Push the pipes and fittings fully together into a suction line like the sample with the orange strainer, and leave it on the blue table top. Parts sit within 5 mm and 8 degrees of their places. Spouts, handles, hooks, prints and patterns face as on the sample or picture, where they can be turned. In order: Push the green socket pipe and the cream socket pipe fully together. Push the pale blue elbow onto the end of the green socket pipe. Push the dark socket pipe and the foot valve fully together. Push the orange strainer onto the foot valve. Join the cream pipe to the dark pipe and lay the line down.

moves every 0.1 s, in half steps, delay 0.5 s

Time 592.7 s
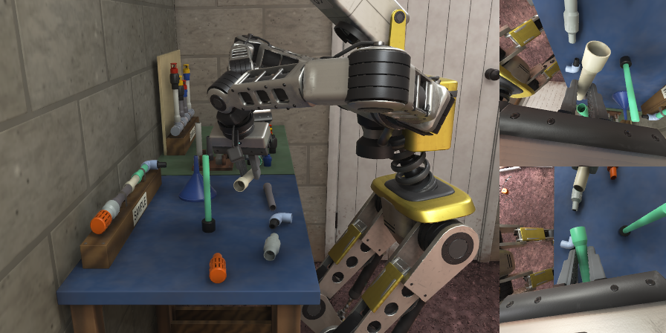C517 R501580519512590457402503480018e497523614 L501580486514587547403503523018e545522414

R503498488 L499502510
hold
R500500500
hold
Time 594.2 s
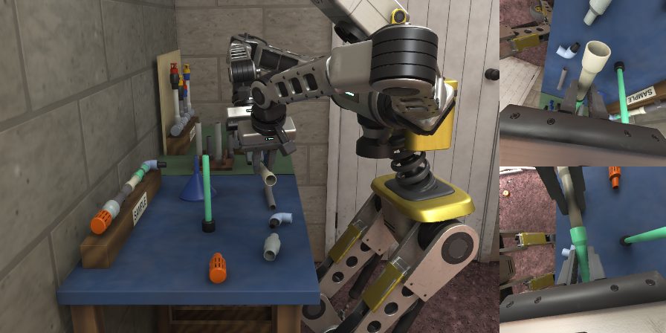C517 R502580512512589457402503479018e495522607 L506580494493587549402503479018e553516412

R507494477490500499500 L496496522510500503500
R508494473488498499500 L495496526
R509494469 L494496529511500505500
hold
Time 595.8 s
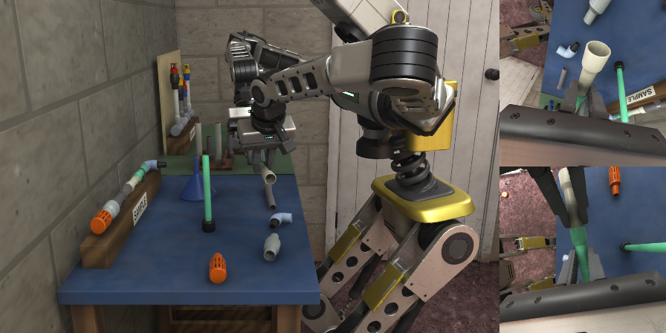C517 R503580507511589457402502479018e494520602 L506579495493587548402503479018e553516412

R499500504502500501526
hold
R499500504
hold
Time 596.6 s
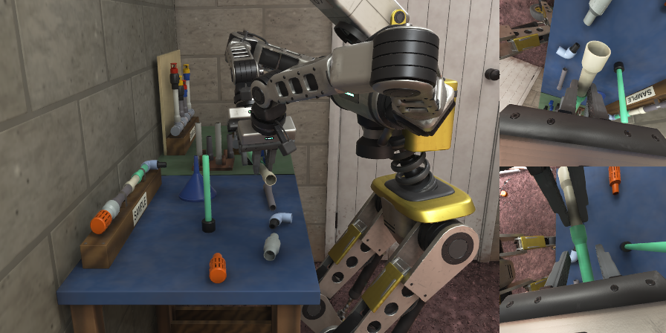C517 R503580508511590458402502480044e494520602 L506580494493587548402503479018e553516412

R496460520500496500500
R498458522502488501500
R507478519508468502500 L498504501
R518508511511448505500e489508472 L491510502500502500500
R525538507514430508500e481516455 L477530502501504498500
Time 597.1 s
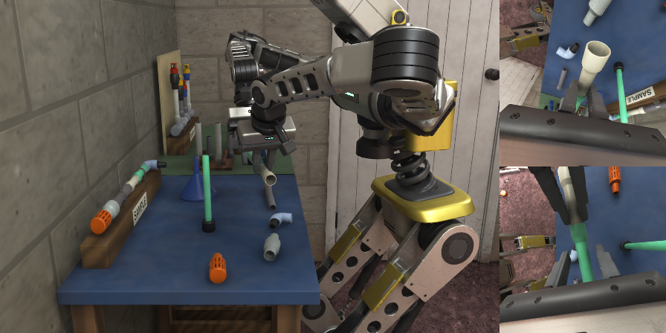C517 R503579508511590458402502480044e494520603 L506580494493587548402503479018e553516412

R527556506517418513513e479520442 L462550504502506499500
R526562505515412515500e480522438 L448566506502510501500
R526562505512412518500 L444574507501510502500
R523562507509412519500 L448568508501510502500
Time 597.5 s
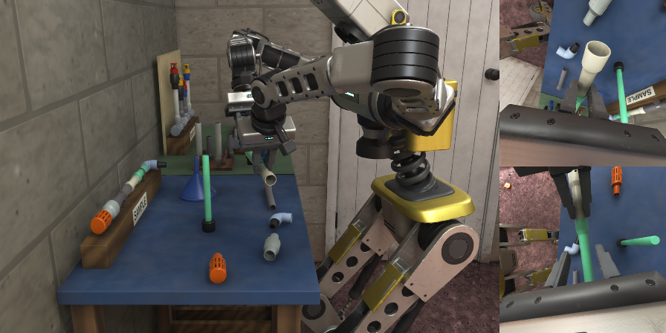C517 R503572513515591461405502468044e495519606 L506580494492587548402503479018e553516412

R522562504507412521500 L457556505500508500500
R520560502502412521500 L474532503500504500500
R520560502498414520500e497516460 L489512501
R519558499495422517500e499514468
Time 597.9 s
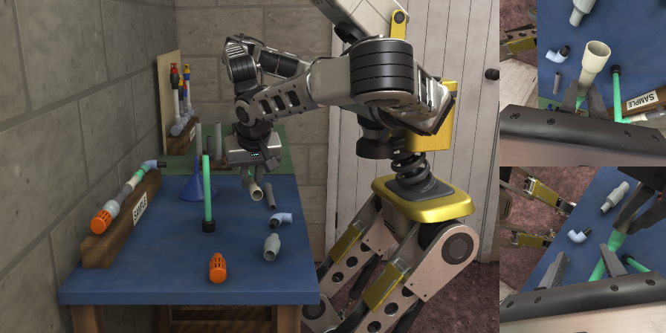C517 R509582514523596484439501421057e491523595 L498590495496587549401504484018e544521415

R515554498494434515500 L500500500
R511540499495458509500
R506526500496480505500
R502512499498492501500
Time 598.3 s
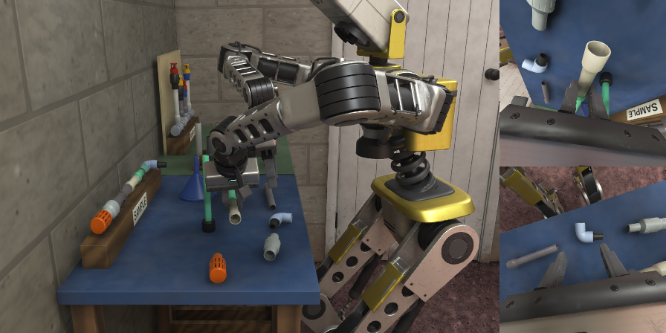C517 R513596515513599501501501400057e489528583 L489602496499587550401504490018e535528419

R500504500500498500500
hold
hold
R501516498500502500500
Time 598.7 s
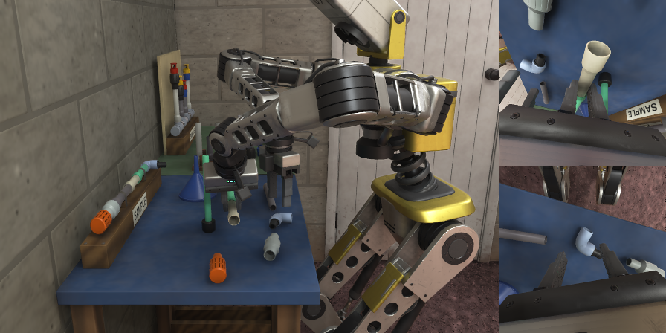C517 R517607514501600501547500412057e489531577 L489602496498587550401504490018e535528419

R501534496
R501546498
R500546500
R500532500
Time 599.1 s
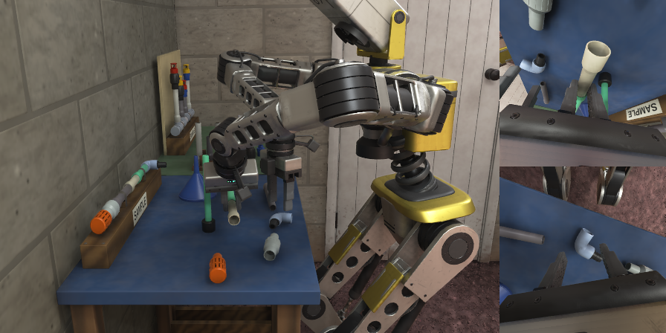C517 R517609514500600500550500414057e488532577 L489602496498587550401504490018e535528419

hold
R500502500
R500500500500500500460
R500500500500500500460
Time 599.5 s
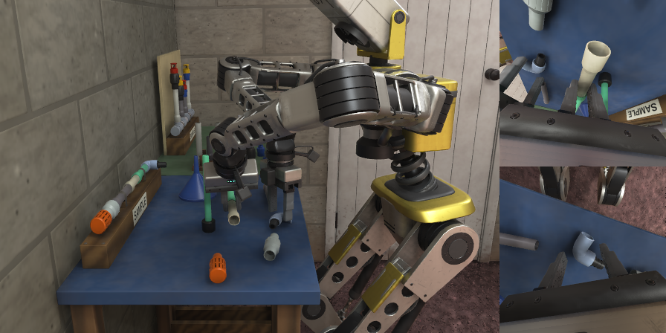C517 R517616514500600500550500413057e488536575 L489602496498587550401504490018e535528419

R500500500500500500460
R500500500500500500490
R500500500500500500490
R500500500500500500490
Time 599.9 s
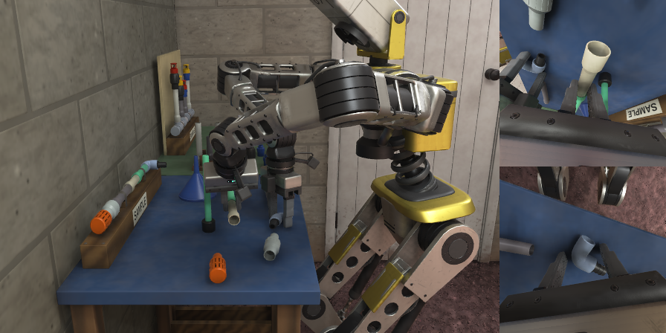C517 R517619514500600500550500413057e488538575 L489602496498587550401504490018e535528419

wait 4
R500488500
R499472502500502500500
R498448506500504500500
R495434517500510500500
R486440544500530500500
R475458572501550498500
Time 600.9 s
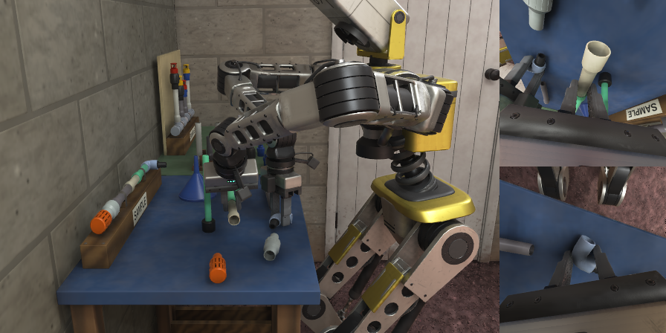C517 R517619514500600500550500413035e488538575 L489602496498587550401504490018e535528419

R462478589502562499500e512478603
R451492592502570499500e521488604 L500500500
R438500580502574499500e524496598
R423502566502574499500
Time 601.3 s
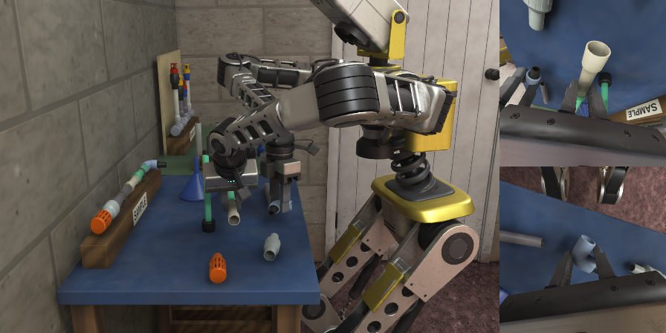C517 R516607517500600500544500410035e488531582 L489602496498587550401504490018e535528419

R408500547502572499500
R404500531502568499500
R420500511502554499500
R446500493500536500500
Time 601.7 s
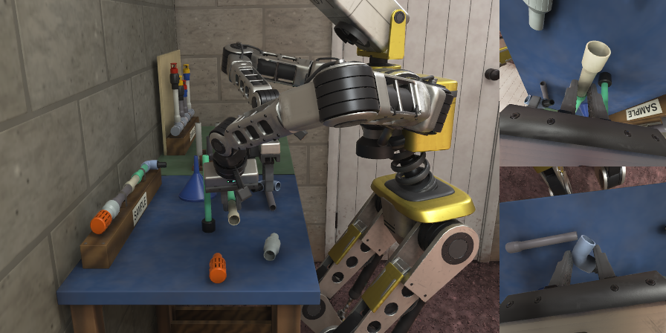C517 R509603533501600500503500400035e491528600 L489602496498587550401504490018e535528419

R474500482499518502500
R493500481
hold
R501500496
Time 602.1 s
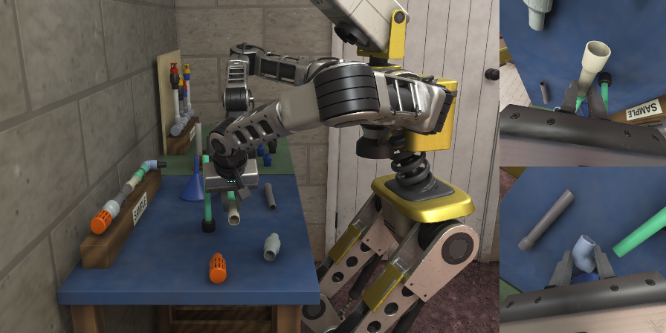C517 R490603544503600501451502413035e495529613 L489602496498587550401504490018e535528419

hold
hold
R500500500
hold
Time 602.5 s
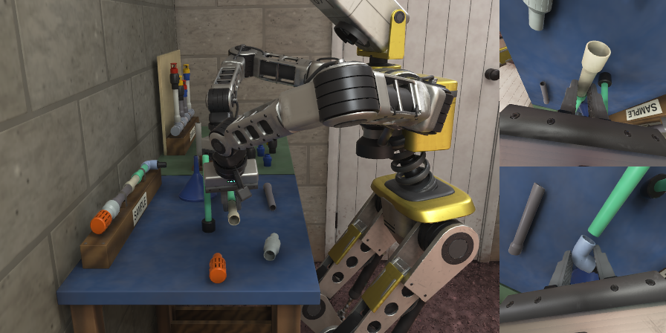C517 R483603542503600501436502423035e494530610 L489602496498587550401504490018e535528419

R500500494
R501502488
R503502482
R502500478500502500500
R503498476
R503500476
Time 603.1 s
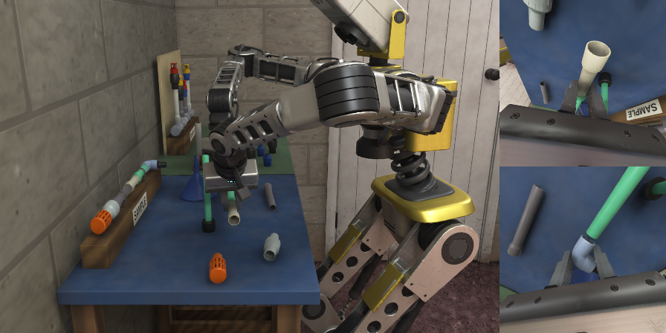C517 R483603541503600500437502423035e494530610 L489602496498587550401504490018e535528419

R502498478498500499500e495494480 L500498506502500501500
R501496482494500500500 L500498515504500501500
R502494480492500500500 L500496523508502502500
R502494471489500501500 L500494529508502502500
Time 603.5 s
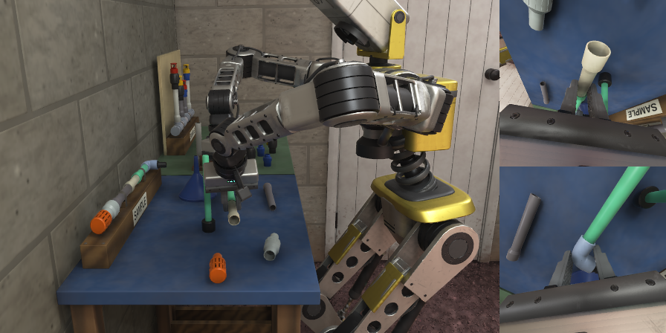C517 R483604537503600501436503423035e492530606 L489602496498587550401504490018e535528419

R503492466487500501500 L501494534510502503500
R504492464485500500500 L502494538512502501500
R505492462 L501494540
hold
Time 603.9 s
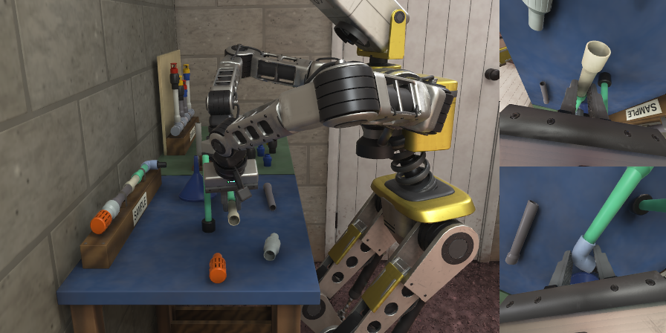C517 R483604535503600501436503423035e491530603 L489602496498587550401504490018e535528419

hold
R503494474490500499500 L501496527508502502500
R502496484494500500500 L499498516506500502500
R501500496498500499500 L500500506502500501500
